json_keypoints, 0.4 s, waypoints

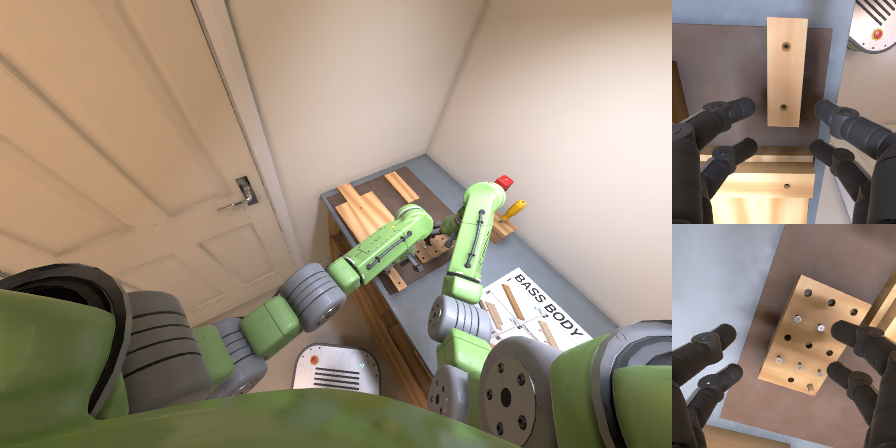R 495 -323 118, 0 0 -100, 55 84 0, 71, tips 18 -44 146, 18 44 147, -18 44 146, -18 -43 146. L 433 -158 79, 0 -1 -100, -55 83 0, 44, tips 18 30 146, 18 -30 146, -18 -30 146, -18 30 146. Base. Camera 103 5 798, 55 5 -83, 10 -100 0
{"right": {"points": [494.6, -323.6, 238.5, 469.5, -361.2, 118.3, 519.8, -284.8, 118.7], "thumb": [18.1, -43.7, 146.2], "index": [18.4, 43.8, 146.6], "middle": [-18.4, 43.7, 146.4], "ring": [-18.4, -43.4, 146.5]}, "left": {"points": [432.7, -157.3, 199.3, 415.0, -131.3, 79.2, 450.3, -184.6, 79.5], "thumb": [18.1, 30.1, 146.3], "index": [18.4, -29.8, 146.5], "middle": [-18.4, -29.6, 146.2], "ring": [-18.4, 30.0, 146.5]}, "base": [0.0, 0.0, 0.000]}

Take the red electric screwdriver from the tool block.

{"right": {"points": [494.9, -323.7, 238.4, 469.6, -361.5, 118.2, 520.1, -284.7, 118.6], "thumb": [18.1, -43.9, 146.1], "index": [18.4, 44.2, 146.6], "middle": [-18.4, 44.1, 146.4], "ring": [-18.4, -43.8, 146.5]}, "left": {"points": [433.3, -157.0, 210.5, 415.4, -130.8, 90.5, 450.6, -184.0, 90.6], "thumb": [18.1, 30.3, 146.3], "index": [18.4, -29.5, 146.4], "middle": [-18.4, -29.1, 146.1], "ring": [-18.4, 29.8, 146.5]}, "base": [0.1, 0.1, 0.000]}
